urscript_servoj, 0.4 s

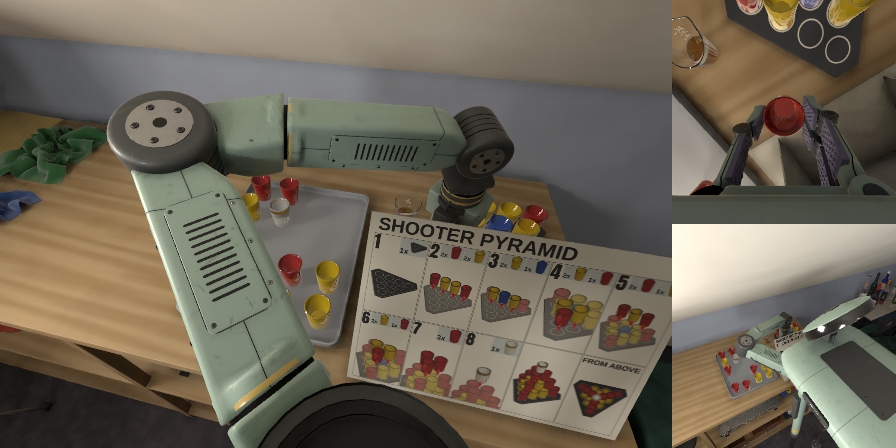R joints -51 108 87 123 79 75 -39, 646 -113 113, 14 -9 -99, -56 -83 0, 46. Torso joints 617. Base. Head 12 48. Camera 233 17 585, 66 14 -74, 21 -98 0
servoj([-0.8837, 1.8887, 1.5100, 2.1519, 1.3807, 1.3141, -0.6883])
rq_move(157)
set_torso([0.617])
set_base([0.000, 0.000, 0.0000])
set_head([0.2097, 0.8362])

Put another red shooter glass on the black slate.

servoj([-0.6190, 1.8971, 1.5891, 2.0509, 1.4230, 1.2923, -0.8689])
rq_move(173)
set_head([0.2087, 0.8352])
